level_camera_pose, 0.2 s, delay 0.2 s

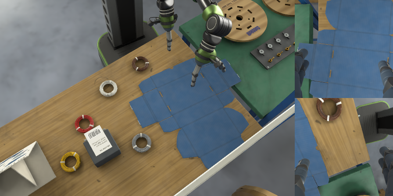R 77 1048 796, -6 99 10, -33 -12 94, 126, tips 0 -75 146, 12 74 147, -12 74 147. L 262 1049 577, 24 92 -30, -87 7 -48, 126, tips 0 75 145, 12 -74 147, -12 -74 147. Base. Camera 1217, 0 91 41, 100 0 0
R519762449494599510467488594126t500500500i500500500m500500500 L565762394524592470413507452126t500500500i500500500m500500500 B500500500

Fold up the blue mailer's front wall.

R519772449 L565773394
